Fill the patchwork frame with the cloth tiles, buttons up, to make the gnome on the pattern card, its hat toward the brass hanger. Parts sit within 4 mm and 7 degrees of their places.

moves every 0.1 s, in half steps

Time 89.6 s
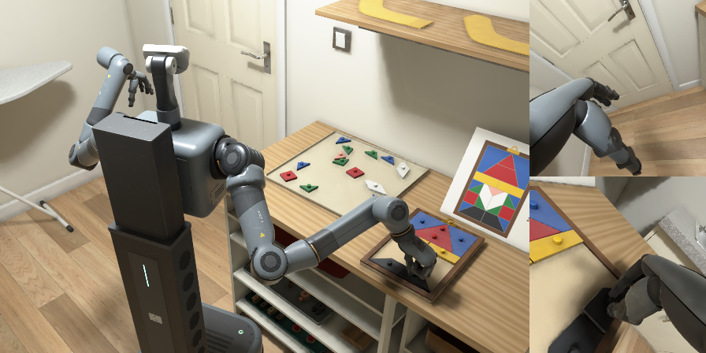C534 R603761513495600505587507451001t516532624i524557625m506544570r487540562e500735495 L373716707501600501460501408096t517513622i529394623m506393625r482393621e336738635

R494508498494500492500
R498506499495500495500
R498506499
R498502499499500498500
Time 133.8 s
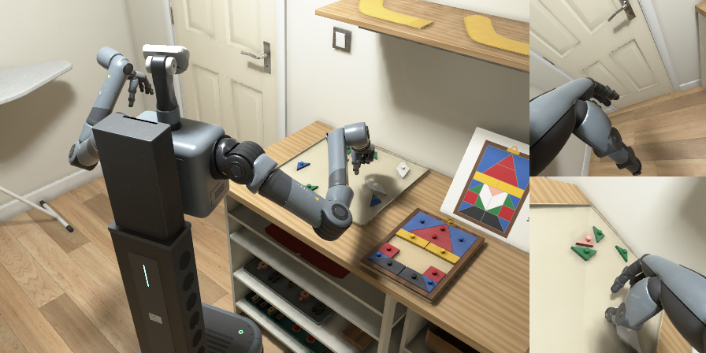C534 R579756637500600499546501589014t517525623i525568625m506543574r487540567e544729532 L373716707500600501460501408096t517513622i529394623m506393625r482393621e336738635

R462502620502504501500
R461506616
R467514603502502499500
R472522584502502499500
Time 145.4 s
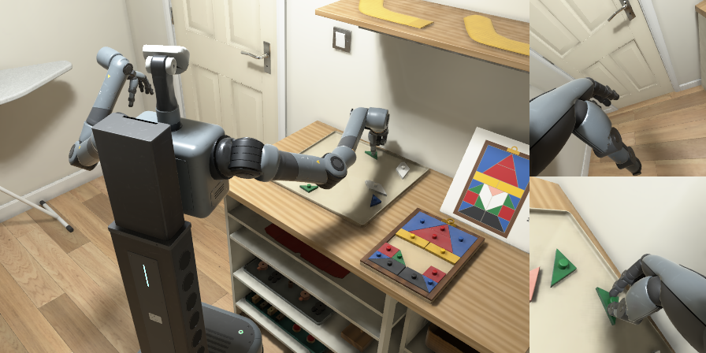C534 R600766683500600500532500595001t517534624i524558626m506543574r487540566e546723585 L373716707501600501460501408096t517513622i529394623m506393625r482393621e336738635

R500498500m500500497
R500482500m500500497r500500498
R501462498
R500446492500502500500
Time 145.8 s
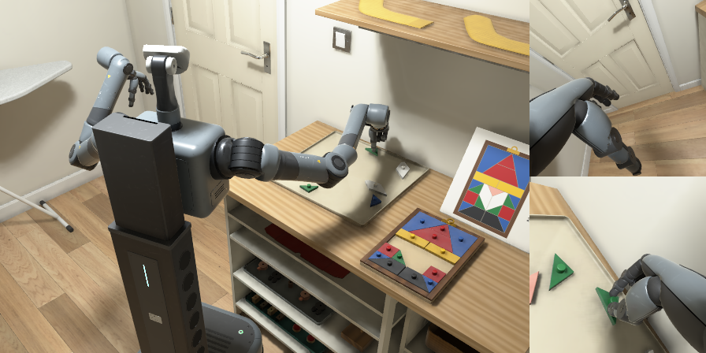C534 R600763683500600500532500595001t517534623i525558625m506543570r487540563e546722584 L373716707501600501460501408096t517513622i529394623m506393625r482393621e336738635

R501444482499508502500
R501462457499518502500
R504482429500528500500
R505496402500538500500e515518396
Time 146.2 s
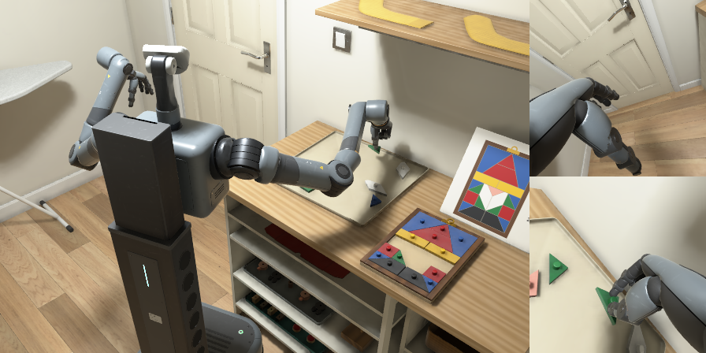C534 R600754671500600500547500588001t517534623i525559625m506543570r487540563e549723574 L373716707501600501460501408096t517513622i529394623m506393625r482393621e336738635

R505500386500544500500e509516387
R505502379499548502500
R505502379499548502500
R505500379499548502500
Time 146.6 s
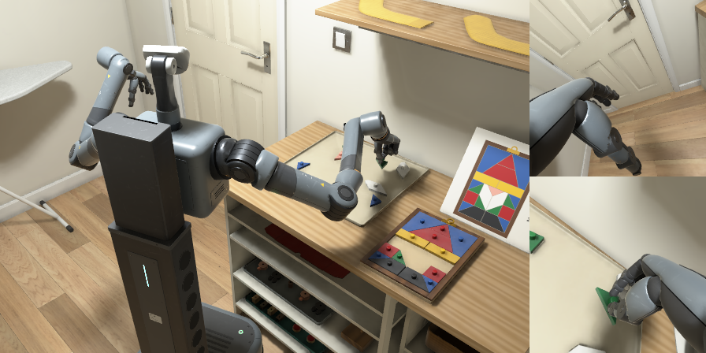C534 R602754645500600501575499566001t517534623i525559625m506543570r487540563e550726550 L373716707501600501460501408096t517513622i529394623m506393625r482393621e336738635

R505502379498550501500
R507502378498550499500
R507502378498548499500
R505502377498548501500
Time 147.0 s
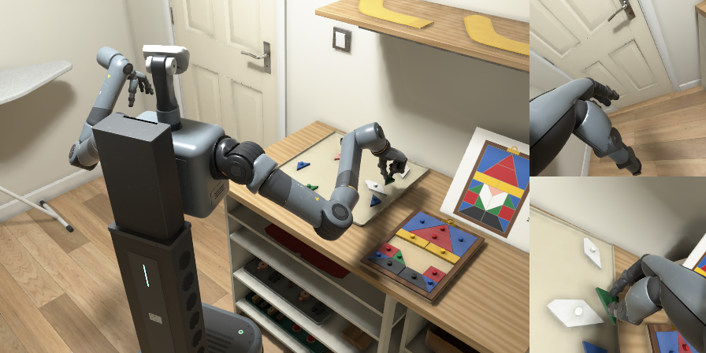C534 R603754619500600501594499535001t517534623i525559625m506543570r487540563e544728532 L373716707501600501460501408096t517513622i529394623m506393625r482393621e336738635

R505502377498550501500
R507502380498550501500
R507502380499548502500
R507502378499548502500
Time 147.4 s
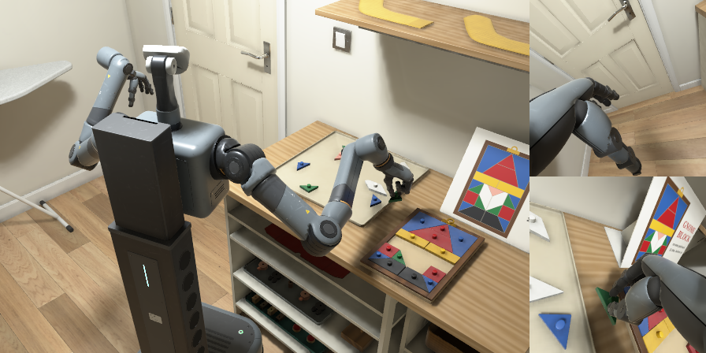C534 R604754593500600501600500499001t517534623i525559625m506543570r487540563e536732519 L373716707501600501460501408096t517513622i529394623m506393625r482393621e336738635

R508502376498550501500
R505502377498550501500e463506461
R505502377498550501500e464504464
R507502378498550499500e464506470
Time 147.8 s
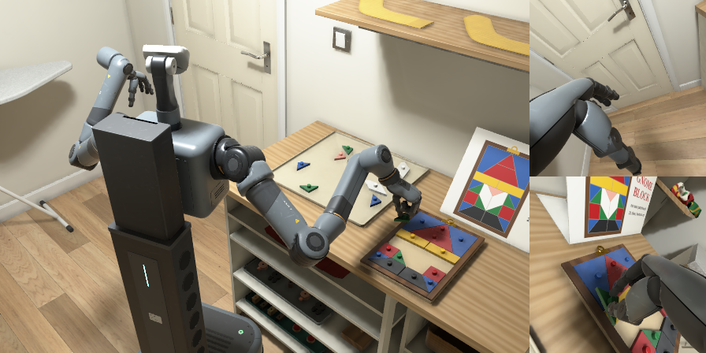C534 R605753569500600501594500467001t517534623i525559625m506543570r487540563e527734511 L373716707501600501460501408096t517513622i529394623m506393625r482393621e336738635

R507504378498550499500
R508502376498550501500
R505502377498548501500
R506506382498546501500e477500484
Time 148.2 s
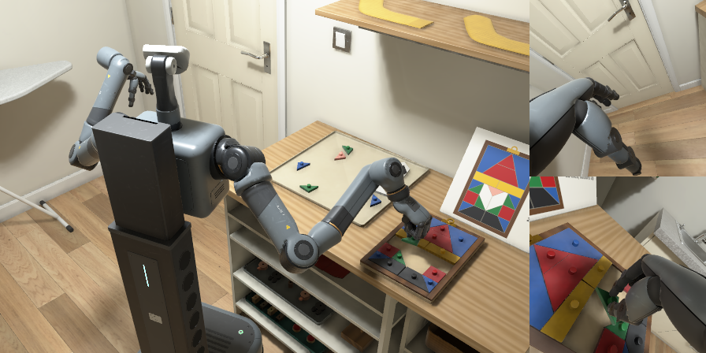C534 R607754540500600500574500432001t517534623i525559625m506543570r487540563e520736506 L373716707501600501460501408096t517513622i529394623m506393625r482393621e336738635

R506510390499544502500e483498485
R504516414498534499500
R503524443498524499500
R501522471
